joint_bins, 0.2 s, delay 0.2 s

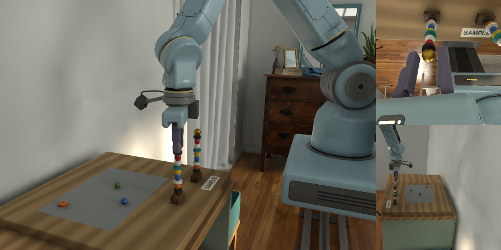R joints -17 33 27 118 -36 40 -143, 405 270 922, -1 0 -100, 25 -97 0, 28. Torso joints 529. Base. Camera 135 881 1144, 36 -89 -26, -92 -38 1

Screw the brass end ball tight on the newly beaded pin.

127 128 128 127 128 129 128 39 128 128 128 128
